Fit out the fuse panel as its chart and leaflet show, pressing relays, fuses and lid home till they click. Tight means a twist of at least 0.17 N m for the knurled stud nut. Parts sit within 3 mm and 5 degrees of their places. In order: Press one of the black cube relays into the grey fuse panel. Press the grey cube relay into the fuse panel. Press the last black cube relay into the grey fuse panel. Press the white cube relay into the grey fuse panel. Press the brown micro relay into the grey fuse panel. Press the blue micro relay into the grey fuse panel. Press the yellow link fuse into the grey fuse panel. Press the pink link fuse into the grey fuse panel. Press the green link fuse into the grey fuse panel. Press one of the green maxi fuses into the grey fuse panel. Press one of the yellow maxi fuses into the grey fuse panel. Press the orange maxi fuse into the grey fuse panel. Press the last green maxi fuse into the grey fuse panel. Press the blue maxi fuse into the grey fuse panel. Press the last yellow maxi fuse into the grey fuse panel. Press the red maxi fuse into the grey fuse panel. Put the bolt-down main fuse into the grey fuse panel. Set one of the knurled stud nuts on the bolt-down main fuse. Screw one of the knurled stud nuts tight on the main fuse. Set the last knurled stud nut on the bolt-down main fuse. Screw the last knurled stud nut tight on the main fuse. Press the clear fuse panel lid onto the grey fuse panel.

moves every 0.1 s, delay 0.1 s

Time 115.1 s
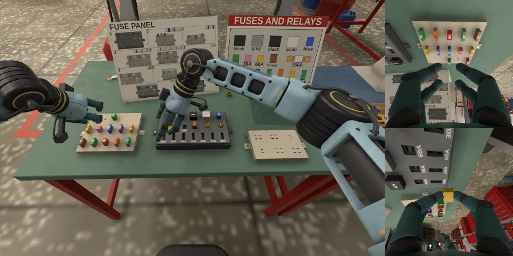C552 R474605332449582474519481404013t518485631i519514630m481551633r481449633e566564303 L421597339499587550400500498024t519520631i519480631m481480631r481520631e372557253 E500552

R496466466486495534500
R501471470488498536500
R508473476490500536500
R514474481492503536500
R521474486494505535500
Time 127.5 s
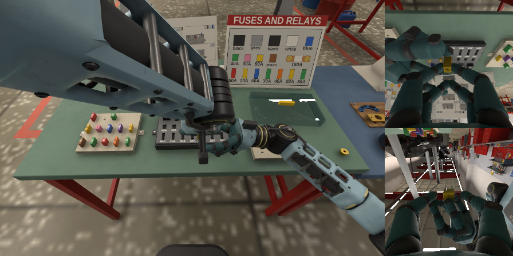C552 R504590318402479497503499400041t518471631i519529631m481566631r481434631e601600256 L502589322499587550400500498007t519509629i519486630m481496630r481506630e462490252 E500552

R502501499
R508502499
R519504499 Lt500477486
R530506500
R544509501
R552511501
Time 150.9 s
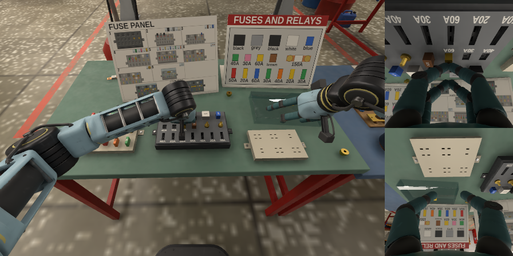C552 R571594337499587550400500498041t518471631i519529631m481566631r481434631e622557253 L489617355499585552400500498000t519506631i519493632m481495630r481505631e420581296 E500552

Lt500472481i500541466m500537469r500462468
Lt500481487i500531477m500528479r500472479
Lt499499496i500508493m500505494r500495494
Lt499513500i500489499m500487500r500513500
Lt499515501i500485500m500485501r500515501
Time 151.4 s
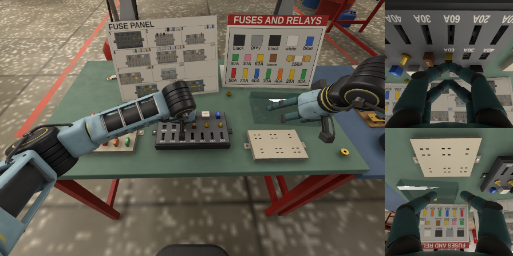C552 R571594337499587550400500498041t518471631i519529631m481566631r481434631e622556253 L489617355499585553400500498000t519507629i519494630m481494629r481506630e420581296 E500552

Lt500512502i500485502
Li500492501
hold
hold
hold
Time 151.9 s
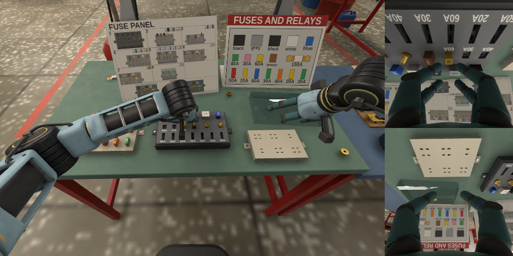C552 R571594337499587550400500498041t518471631i519529631m481566631r481434631e622557253 L489617356499585553400500498024t518520631i519480631m481480631r481520631e420581296 E500552

L498499499
L492493499
L483487499
L465487498e471492493
L449491498e458492486
L436496498499500500500
L429499497
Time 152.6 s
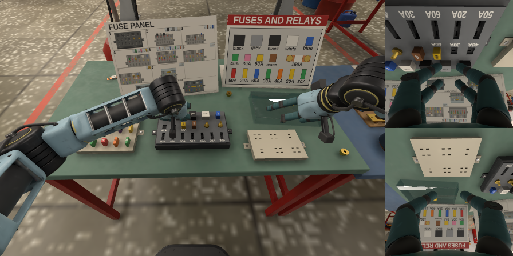C552 R571594337499587550400500498041t518471631i519529631m481566631r481434631e622557253 L475613355499585553400500498024t518520631i519480631m481480631r481520631e408578292 E500552

L427499497
L426500497499500501500
L427500498
L427499498499500501500
L427500497
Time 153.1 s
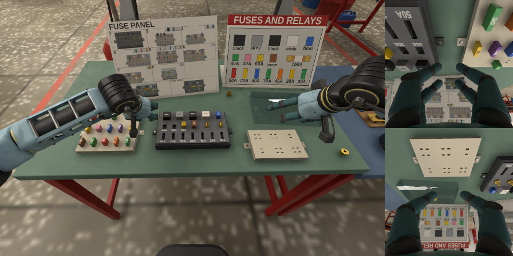C552 R571594337499587550400500498041t518471631i519529631m481566631r481434631e623557253 L450613355499586552400500499024t518520631i519480631m481480631r481520631e388575278 E500552

L426499497e465478460
L426499497499499500500
L428501497
L436509498
L447518498499500501500
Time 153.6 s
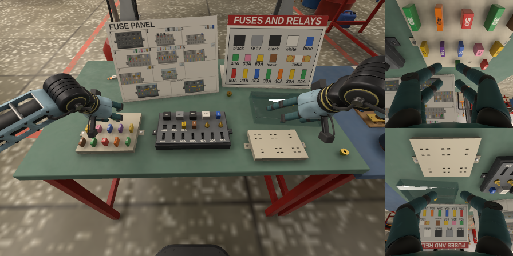C552 R571594337499587550400500498041t518471631i519529631m481566631r481434631e623557253 L421613354499586551400500498024t518520631i519480631m481480631r481520631e376567262 E500552

L466525499
L481527498
L493520499
hold
hold
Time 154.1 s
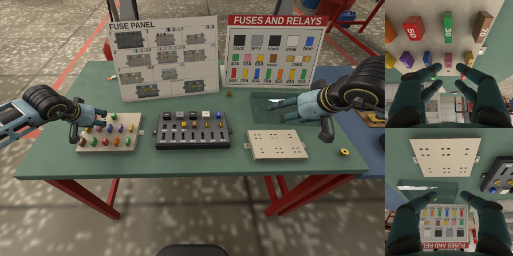C552 R571594337499587550400500498041t518471631i519529631m481566631r481434631e623557253 L409622354499587550400499499024t518520631i519480631m481480631r481520631e375567259 E500552

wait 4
L501499499
hold
hold
L501500499t500495500i500505500m500505500r500495500
hold
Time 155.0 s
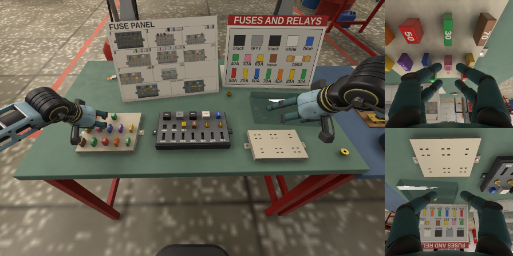C552 R571594337499587550400500498041t518471631i519529631m481566631r481434631e623557253 L410623354498587550400499498023t518519631i519480631m481481631r481519631e375567259 E500552

Lt500495500i500505500r500495500
Lt500495500i500505500m500505500r500495500
L500499499t500495500i500505500m500505500r500495500
Lt500495500i500505500r500495500
Lt500501500i500500499m500505500r500495500
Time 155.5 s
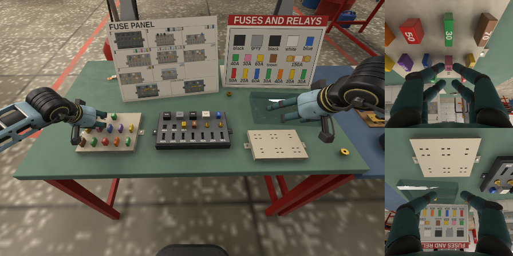C552 R571594337499587550400500498041t518471631i519529631m481566631r481434631e623557253 L410623354498587550400499498011t518513632i519486632m481488631r481512631e375567259 E500552

Li500500499m500505500r500495500
Lm500505500r500495500
Lm500505500r500495500
Lt500493497i500509496m500508496r500492496
Lt500481491i500526487m500523485r500477485
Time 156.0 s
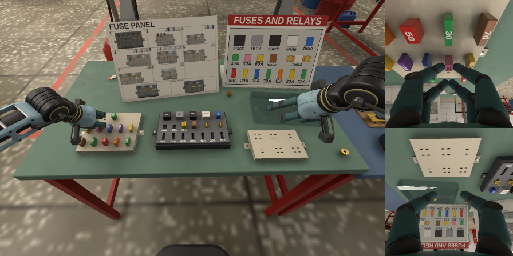C552 R571594337499587550400500498041t518471631i519529631m481566631r481434631e623557253 L410623354498587550400499498012t518514631i519486631m481493631r481506631e375567259 E500552

Lt500473485i500538475m500535473r500465472
Lt500472483i500540471m500537469r500463468
L500493499t500473484m500536470r500464469
L500482499
L505470499r500464470
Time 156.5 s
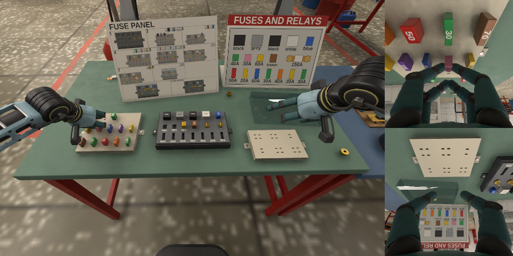C552 R571594337499587550400500498041t518471631i519529631m481566631r481434631e623557253 L410621354498587550400499498007t518511630i519488630m481495630r481504630e375566259 E500552

L514460499
L529463500
L547475500
L560488501500501499500e518513532
L568496501e524515538
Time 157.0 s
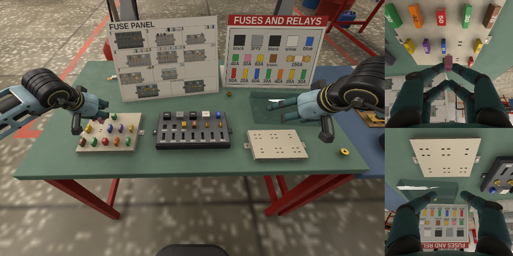C552 R571594337499587550400500498041t518471631i519529631m481566631r481434631e623557254 L422610354499587550400499498007t518511630i519488630m481495630r481504630e378567265 E500552

L570499501e529516540
L571499501e534515542
L571498500500501499500
L571499500
L571499500
